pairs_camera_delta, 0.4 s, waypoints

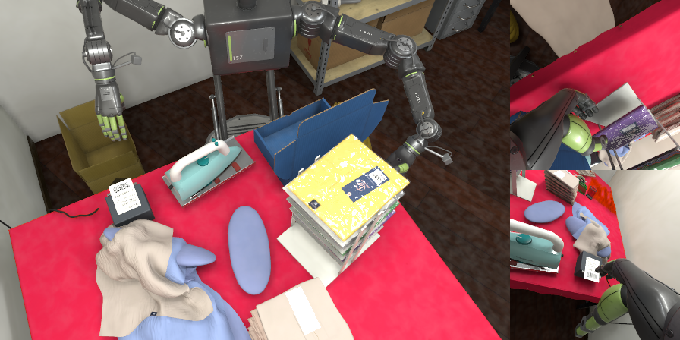R -416 -152 1340, 2 50 86, 14 85 -50, 96, tips 15 -12 123, 21 106 124, 4 106 125, -13 107 122, -28 104 102. L 406 45 1364, -78 55 -31, -1 -50 -86, 45, tips 15 -17 124, 21 -77 125, 4 -77 125, -12 -78 122, -27 -80 109. Base. Camera 1309, -1 -51 -86

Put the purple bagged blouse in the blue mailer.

R: position x=+0 y=+0 z=+0 | L: position x=-52 y=+36 z=-28 rotation rx=+0.0 ry=-0.2 rz=-0.4 grip=-1 thumb thumb_x=+0 thumb_y=+0 thumb_z=+0 index index_x=+0 index_y=+0 index_z=+0 ring ring_x=+0 ring_y=+0 ring_z=+0 | base forward=+0 left=+0 turn_left=+0.0
